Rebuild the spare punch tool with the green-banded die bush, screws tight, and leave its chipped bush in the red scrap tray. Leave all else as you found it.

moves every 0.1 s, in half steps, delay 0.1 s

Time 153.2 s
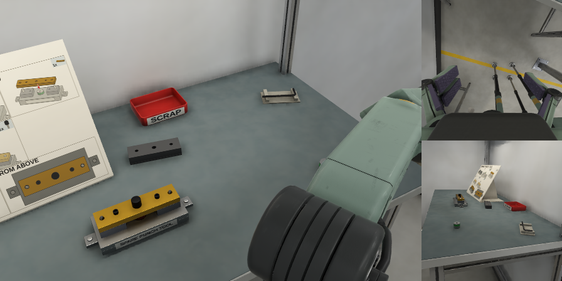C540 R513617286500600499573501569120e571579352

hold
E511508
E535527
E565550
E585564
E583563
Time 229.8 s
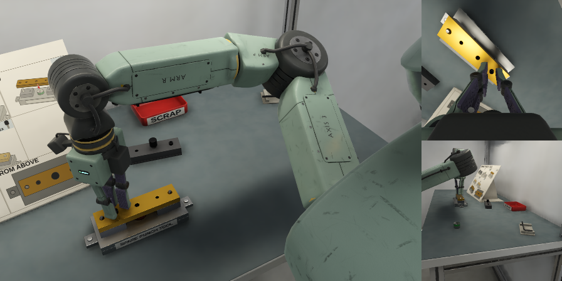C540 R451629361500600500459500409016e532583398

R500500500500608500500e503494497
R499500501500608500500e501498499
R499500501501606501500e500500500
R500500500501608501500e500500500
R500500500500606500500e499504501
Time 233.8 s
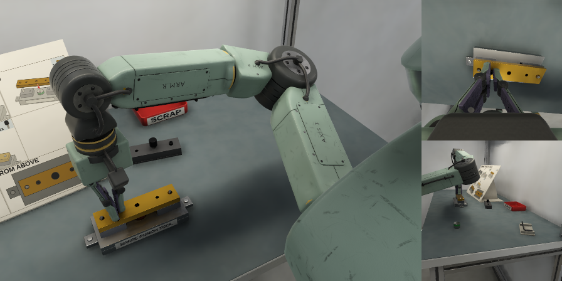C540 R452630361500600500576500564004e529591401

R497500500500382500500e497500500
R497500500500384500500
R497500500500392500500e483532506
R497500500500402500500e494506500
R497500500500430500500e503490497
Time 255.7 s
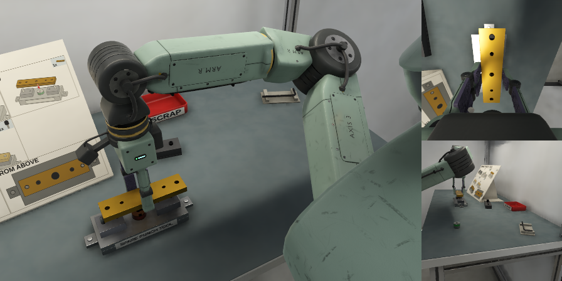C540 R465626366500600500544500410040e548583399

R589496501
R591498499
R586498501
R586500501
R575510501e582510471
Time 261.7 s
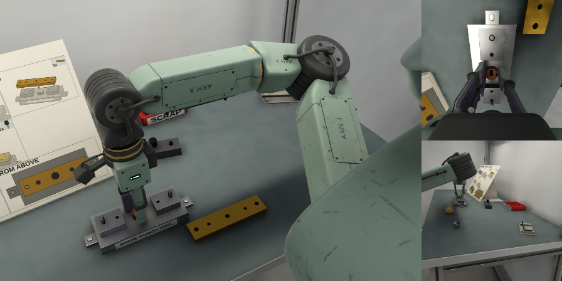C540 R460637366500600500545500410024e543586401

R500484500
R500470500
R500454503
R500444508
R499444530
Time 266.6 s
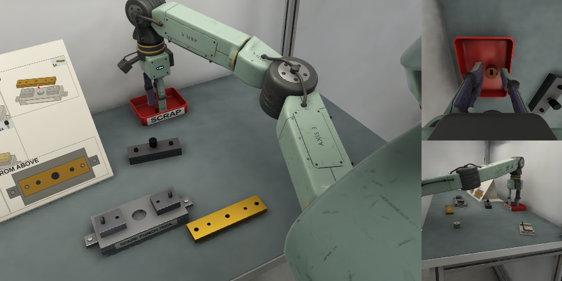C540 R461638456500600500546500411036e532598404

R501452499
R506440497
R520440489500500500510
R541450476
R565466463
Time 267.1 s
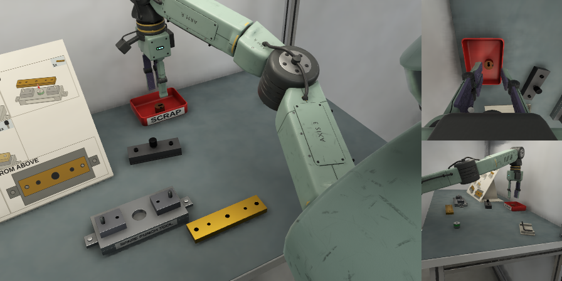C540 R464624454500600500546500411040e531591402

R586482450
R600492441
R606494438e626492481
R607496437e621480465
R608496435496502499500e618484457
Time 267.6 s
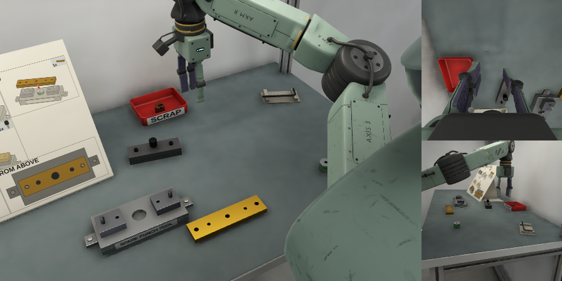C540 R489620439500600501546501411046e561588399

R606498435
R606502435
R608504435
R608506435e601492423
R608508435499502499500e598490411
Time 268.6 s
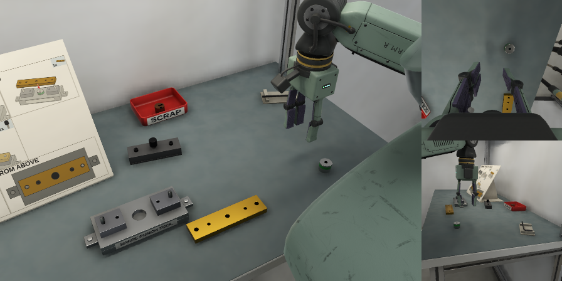C540 R546622404500600502545502410046e616588358

R560506464496502499500e530492421
R537504477e514492452
R515502490497500500500
hold
hold
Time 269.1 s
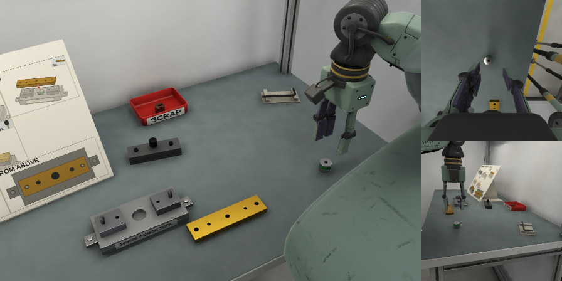C540 R557623397500600500544500410046e623588342

hold
hold
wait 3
R501508501
R500520503
R500540508
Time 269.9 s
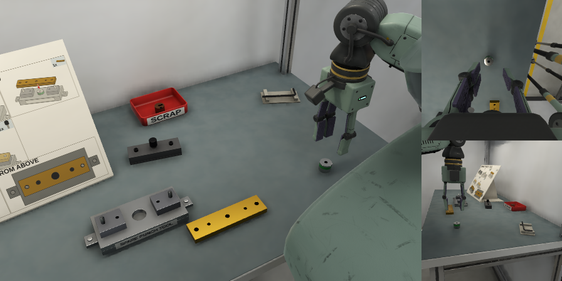C540 R557624397500600500544500410046e623588342

R500554511
R499554510
R500546506
R500536503
R500526500
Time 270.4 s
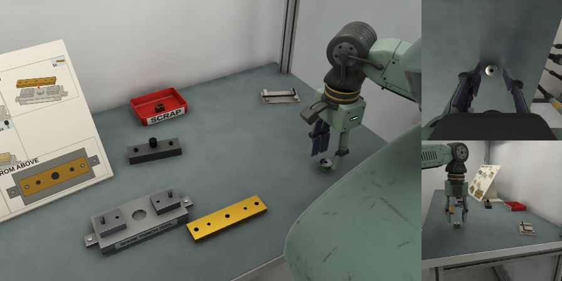C540 R557638399500600500544500410046e625596344

R500518500
R500508500
R500504500
hold
R500500500500500500460
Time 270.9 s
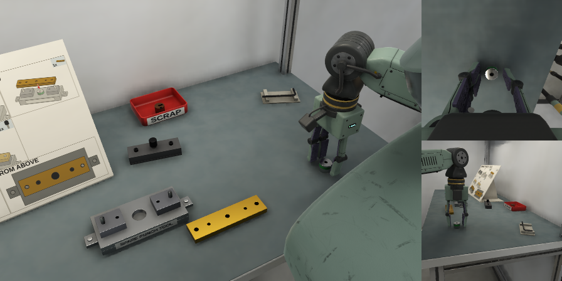C540 R557640399500600500544500410046e626597344

R500500500500500500460
R500500500500500500460
R500500500500500500460
hold
hold
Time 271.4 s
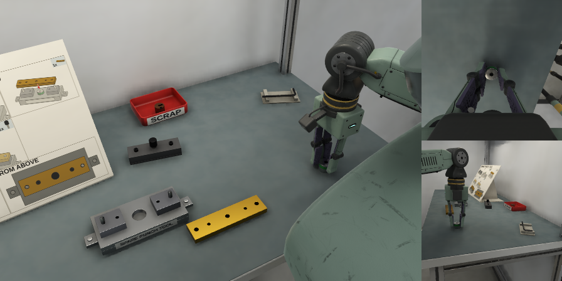C540 R557640399500600500544500410024e626597344

hold
hold
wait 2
R500496500
R500490500
R500474500
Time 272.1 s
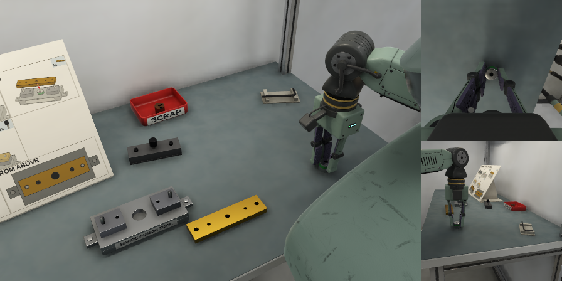C540 R557640399500600500544500410024e626597344

R500456500e493474499
R494438497e489462500
R486430494e484458504
R462440488
R436456479
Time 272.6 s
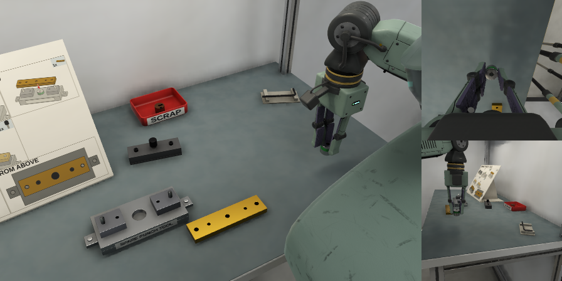C540 R553624398500600500544500410024e622587345

R411474468e464470551
R394488460e458486574
R384494459e446492590
R382494460e432498601
R384496459e419504605
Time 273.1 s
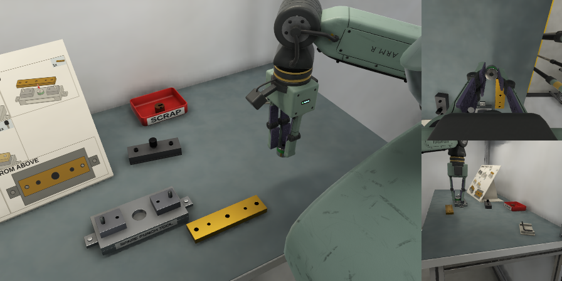C540 R524620388501600500544499410024e608582366

R382498457e406498598
R382504457501500501500e402478574
R381508459e393478566
R382512460e382500572
R381516459e372512570
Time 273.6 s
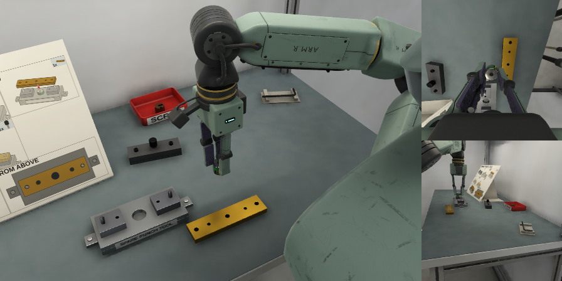C540 R496621378501600500544500410024e586578384

R381516459e368510555
R384514459500500503500e369512542
R398514464e388504522
R416512471e408508514
R445508482e436520513
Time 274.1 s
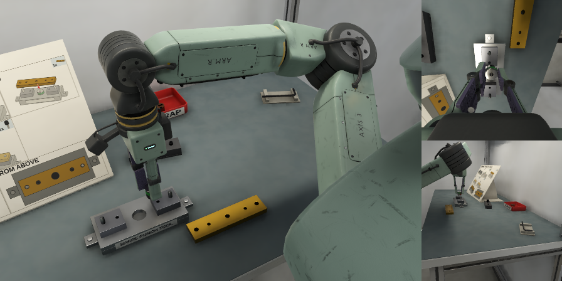C540 R464625367501600500544499410024e546580398

R472504492e463522512
R489502500e486514506
hold
hold
R500500500
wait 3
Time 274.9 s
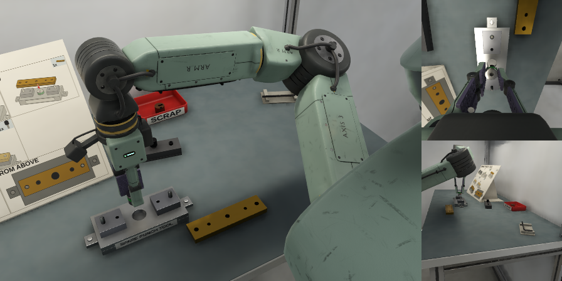C540 R460625366500600500544500410024e542583399

R500508500
R500520500
R500534497
R501540499
R500534500
R500524500
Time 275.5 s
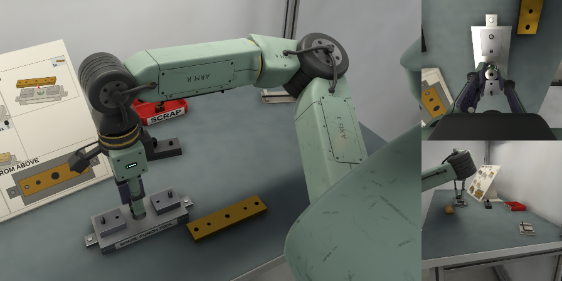C540 R460632365501600500544500410024e542585400

R500518500
R500516500
R500512500
R500506500
R500502500
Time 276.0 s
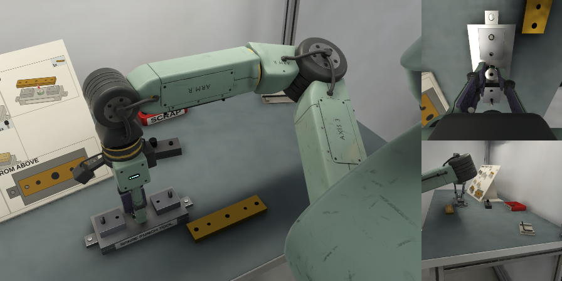C540 R460637365500600500544500410024e542588401

hold
hold
R499500499500500500516
hold
hold
hold
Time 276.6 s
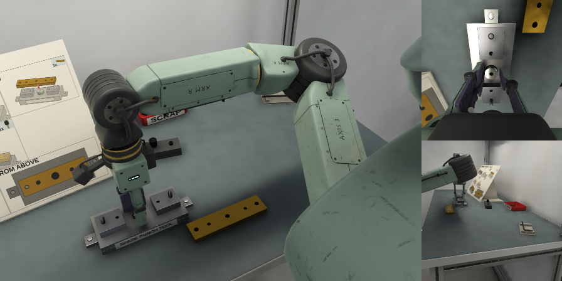C540 R460637365500600500544500410036e542588401

hold
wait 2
R501496501
R500484500
R500470500
R501456499
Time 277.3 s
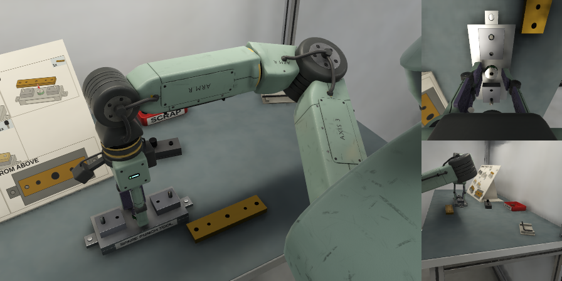C540 R460635365500600500544500410040e542586401

R506446500
R518446501500500500516
R542454500
R569468501
R593482502
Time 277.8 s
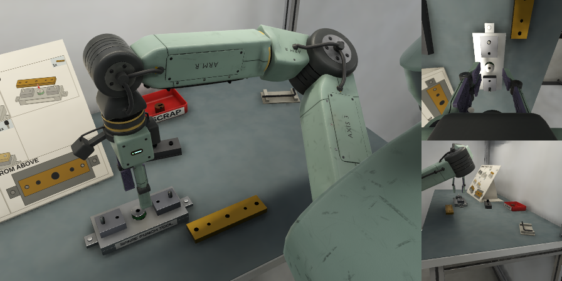C540 R465623365500600500544500410047e546582399

R608498502
R613514502
R605524502e606534481
R589528501e602516468
R565524499e573510471
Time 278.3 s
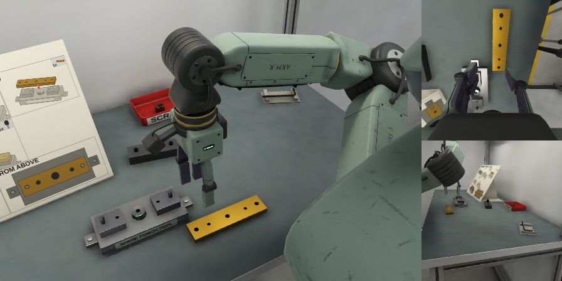C540 R492623366499600500544501410056e573589396

R538514498
R516506501
R504502501
hold
hold
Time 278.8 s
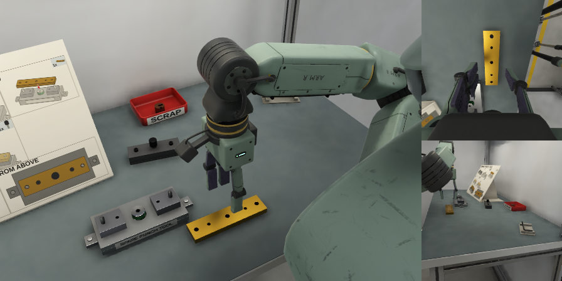C540 R502627365500600500544500410056e584591391

hold
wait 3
R500508500e506494494
R500518500e513488487
R501538501e518490484
R501552501e515504493
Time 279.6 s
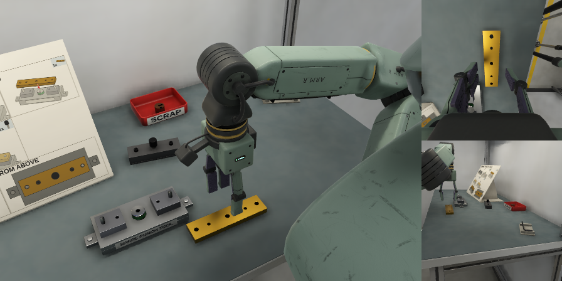C540 R502629366500600500544500410056e585590390

R501552501
R501542501
R500532500
R500524500
R500516500
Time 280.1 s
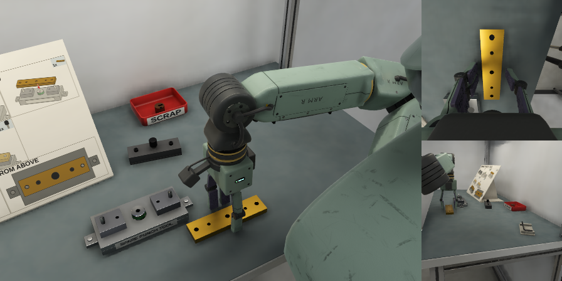C540 R502641366500600500544500410056e588593390

R500510500
hold
hold
R500500500500500500460
R500500500500500500460
R500500500500500500460
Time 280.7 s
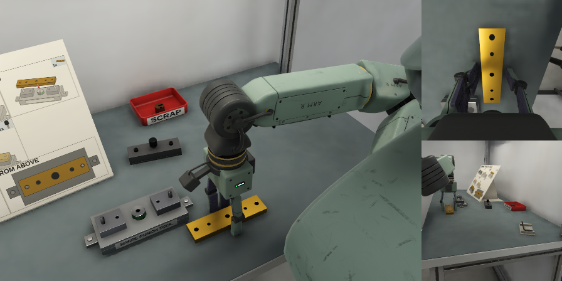C540 R502643366500600500544500410056e588594390

R500500500500500500490
R500502500500500500460
R500502500500500500460
R500502500500500500490
R500502500500500500490
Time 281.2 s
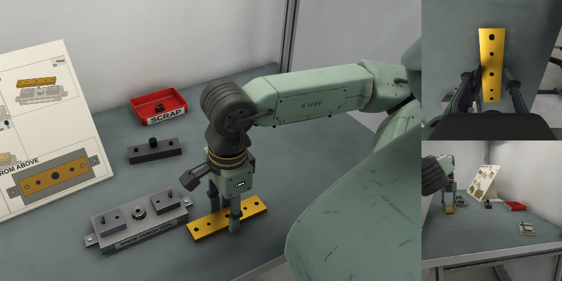C540 R502643366500600500544500410040e588594390

R500502500500500500490
R500502500500500500490
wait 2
R500498500
R500494500
R500478500
R500460500
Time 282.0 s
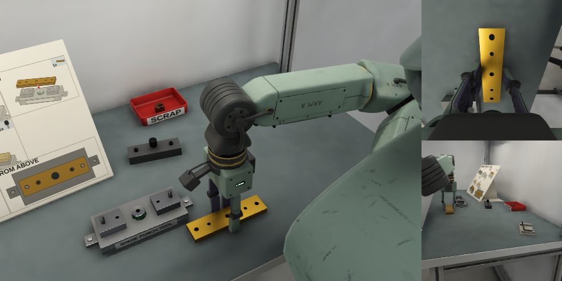C540 R502642366500600500544500410040e588594390

R499440499
R494424500
R480424500
R462434499
R431452499
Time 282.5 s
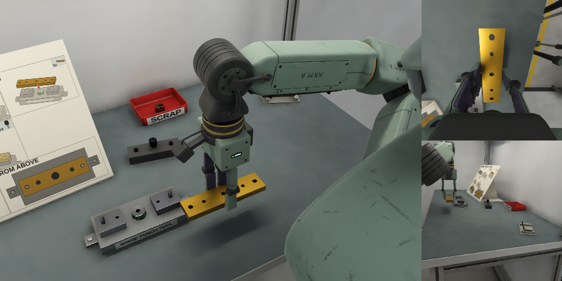C540 R499625366500600500544500410040e585587389

R400470499
R384494498e376486535
R381510498e373502532
R391520500e384516526
R411522499e403528522
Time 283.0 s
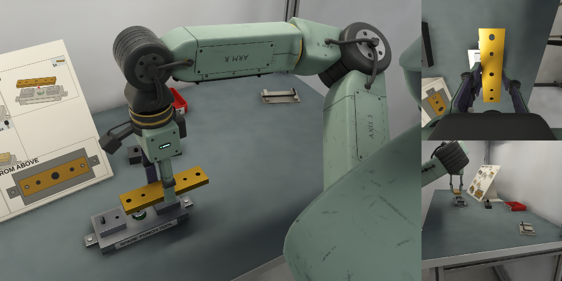C540 R471622366501600499544499410040e557579396

R441516498e438524515
R470508499e470508505
R490502499e492500500
hold
R500498500
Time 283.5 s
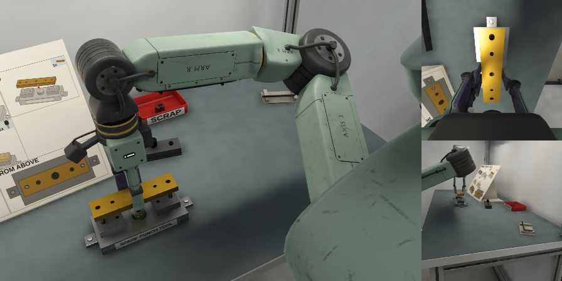C540 R460626365500600500544500410040e542582399

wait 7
R501496499
hold
hold
hold
R501500501
R501506501
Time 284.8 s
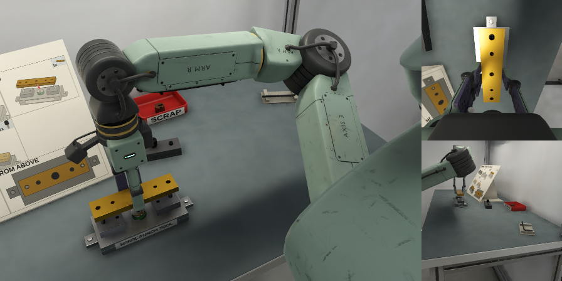C540 R460626365500600500544500410040e542583399

R501514501
R500516500
R500516500
R500514500
R500514500
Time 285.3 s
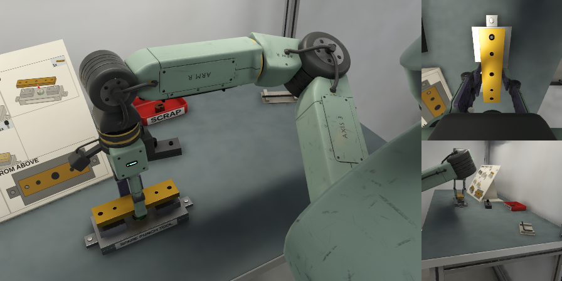C540 R460631366500600500544500410040e542584400

R500512500
R500506500
hold
R500498500
hold
hold
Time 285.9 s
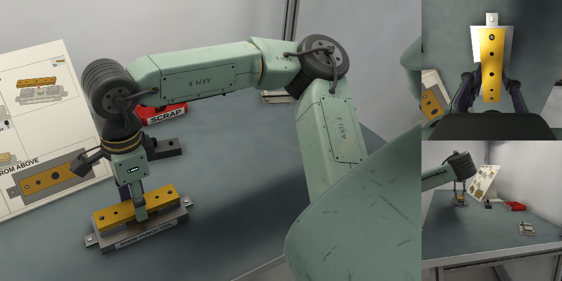C540 R460633366500600500544500410040e542586400

R501500499500500500516
hold
hold
hold
hold
hold
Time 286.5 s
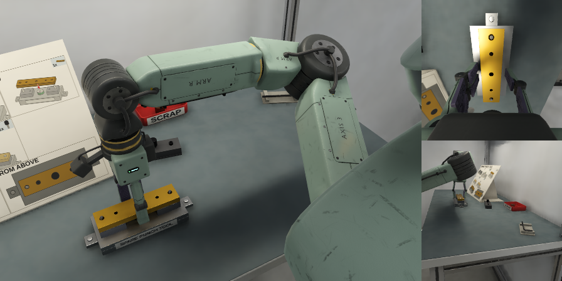C540 R460633365500600500544500410056e542586400

hold
R500496500
R500490500
R500476500
R500464503
R501456507500496500500
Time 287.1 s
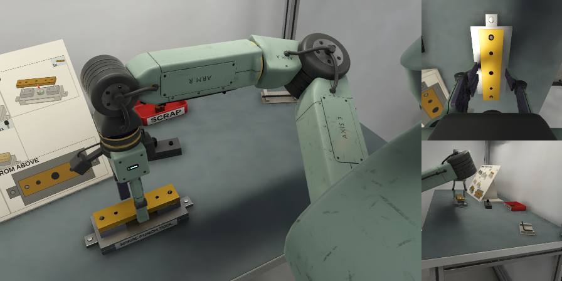C540 R460631366500600500544500410056e542585400

R503458514500490500500
R507464535501480499500
R512476554501470499460
R513486569500460500500
R516492578500456500500e527518507
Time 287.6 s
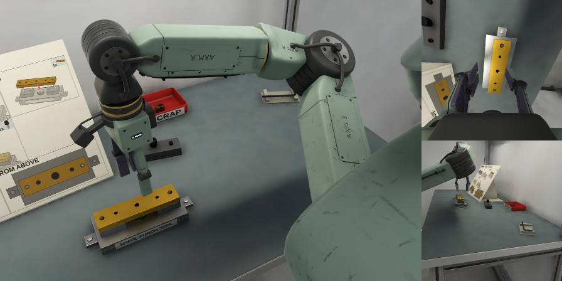C540 R462621373500600500557500418055e544584400

R518496585500452500500e533506501
R519498592501448499500e530508501
R521506599501442499500e530506498
R521510607500438500500e530498495
R522512603500440500500e524496496
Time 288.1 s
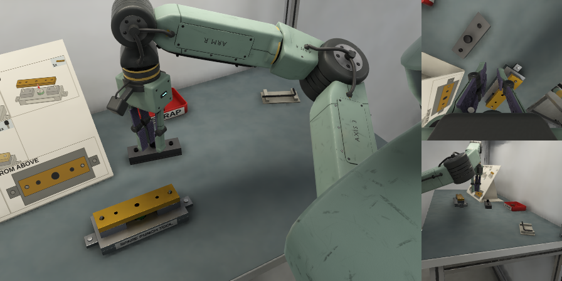C540 R467620397500600500588500453017e552588401

R519512586501450501500
R512508559503466500500
R506504531501482499500
R502502510503492500500
hold
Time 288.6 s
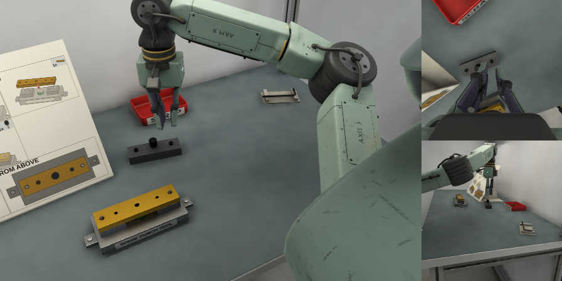C540 R472623417500600499600500491016e556590401

R500500500
R499500501500500500500
hold
hold
hold
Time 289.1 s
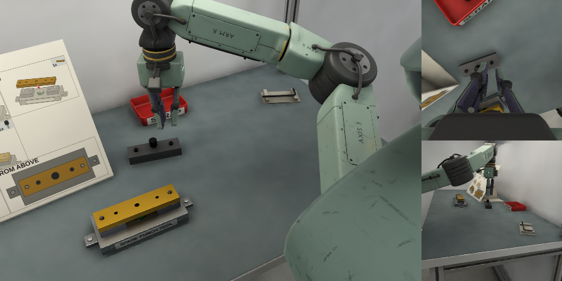C540 R471623417500600500600500491016e556590401

R500508500
R500522500
R500542500e510510501
R500556500e514498497
R501552501e514498497
R501538501
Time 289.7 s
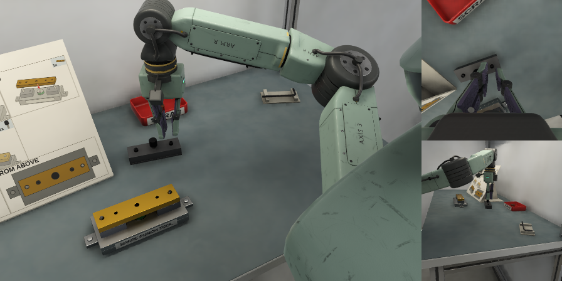C540 R471631417500600500600500491016e558591401

R500524500
R500512500
R500504500
R500502500
R500500500500500500484
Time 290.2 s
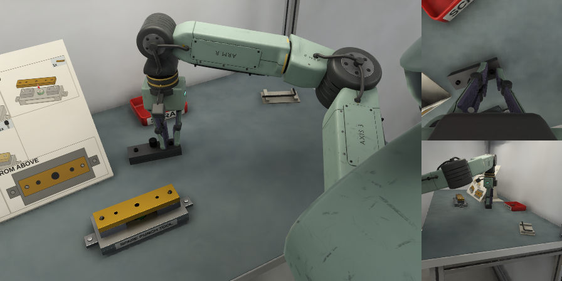C540 R472637417500600500600500491016e559593401

R500500500
hold
hold
hold
hold
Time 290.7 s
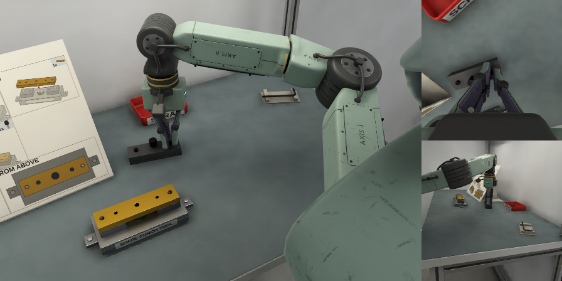C540 R472637417500600500600500491005e559593401

hold
hold
R500498500
R500492500
R500482500
R500470500
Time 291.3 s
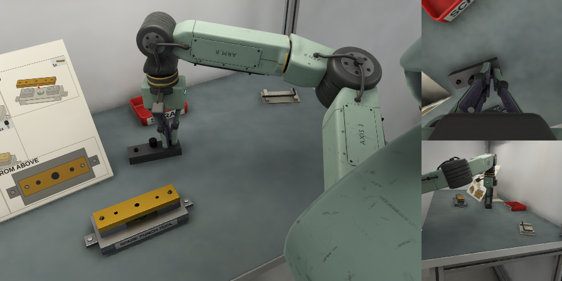C540 R472635417500600500600500491004e559592401

R499456499
R499446496500496500500
R500450483500482500500
R500456469500464500500
R497468449499442499500
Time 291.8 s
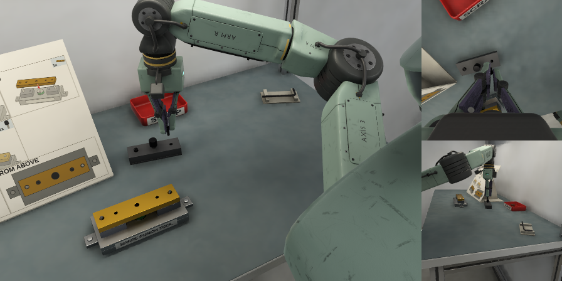C540 R471624415500600500600500501004e557588400

R497482432499422499500
R496492421500410500500e494506503
R496494415499404499500e497490497
R496498418499406499500e492496500
R496504415499404499500e480516509
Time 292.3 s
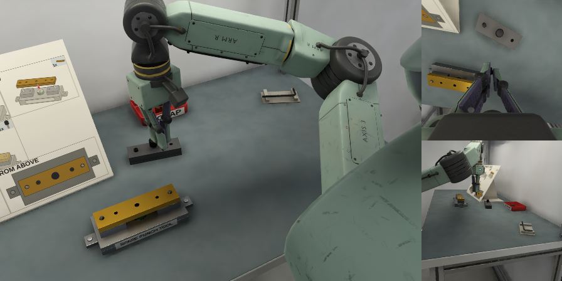C540 R470620395500600501570500572004e556587400

R496510418499406499500e477522512
R496512421499408499500e480500503
R497512429499418499500e480500503
R497510441497432500500e475514506
R498506462497456500500
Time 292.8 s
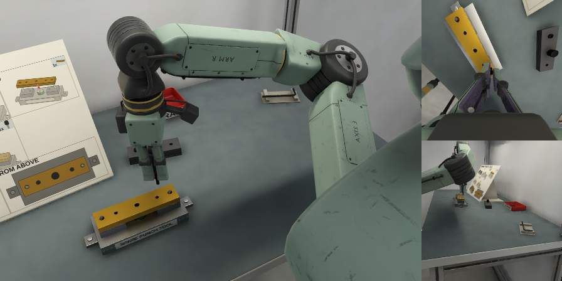C540 R469622372500600501488499599004e550590402

R498502482499478499500
R500500492500490500500
hold
hold
hold
hold
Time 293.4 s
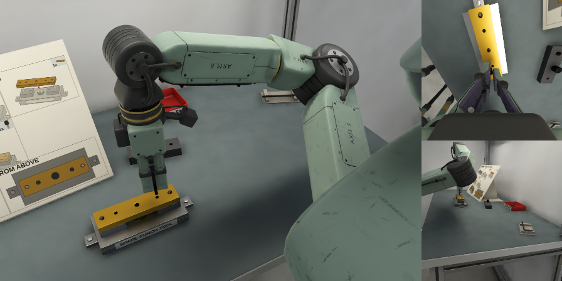C540 R469623370500600500477500597004e548591402

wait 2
R499502501
R499506504
R499510504
R500516503
R499518501
R500518500
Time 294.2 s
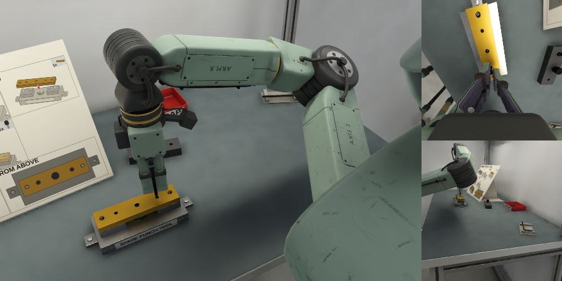C540 R469625370500600500477500597004e548593403

R500518500
R500518500
R500512500
R500506500
hold
